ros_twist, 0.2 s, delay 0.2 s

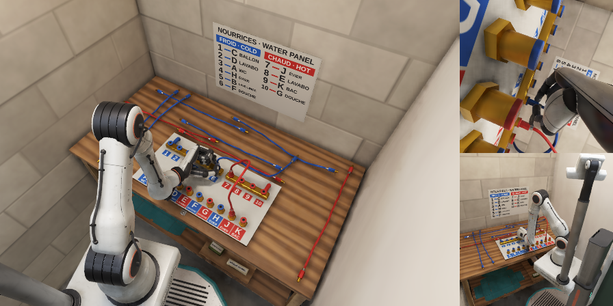R 587 -133 74, 36 -87 -35, 92 39 0, 0, tips 22 51 154, 26 80 157, 9 64 89, -15 62 79, -32 60 72. Base. Camera -95 -352 1124, 58 14 -80, 24 -97 0

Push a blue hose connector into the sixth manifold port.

twist: {linear: {x: -0.003, y: 0.010, z: 0.007}, angular: {x: -0.02, y: 0.00, z: -0.04}}
gripper: {position: 0.004}
thumb: {thumb_x: 0.000, thumb_y: -0.007, thumb_z: 0.001}
index: {index_x: 0.000, index_y: 0.008, index_z: 0.001}
middle: {middle_x: 0.000, middle_y: 0.000, middle_z: 0.000}
ring: {ring_x: 0.000, ring_y: 0.000, ring_z: 0.000}
little: {little_x: 0.000, little_y: 0.000, little_z: 0.000}
cmd_vel: {linear: {x: 0.000, y: 0.000}, angular: {z: 0.00}}
